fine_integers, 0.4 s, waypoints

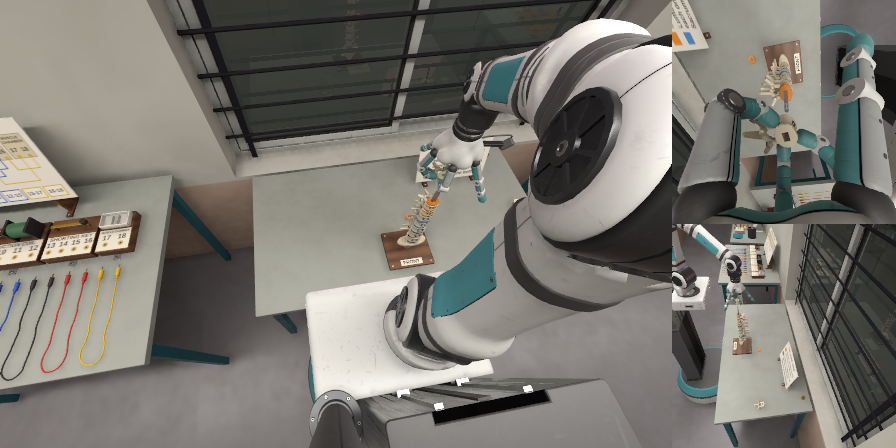R 388 -152 429, 0 0 -100, -44 90 0, 28, tips 0 -22 132, 98 -32 141, 13 18 132, -13 18 132, -98 -32 141. Base. Camera 5 176 981, 47 -8 -88, -16 -99 0
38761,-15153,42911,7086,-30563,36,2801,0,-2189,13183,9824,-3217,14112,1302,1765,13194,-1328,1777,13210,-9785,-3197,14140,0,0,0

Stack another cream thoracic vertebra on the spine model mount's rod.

38664,-15914,40378,6060,-30796,-19,1318,0,-1838,13023,10038,-3248,13994,1013,1554,13044,-1130,1478,13013,-9985,-3197,13940,3,-9,0
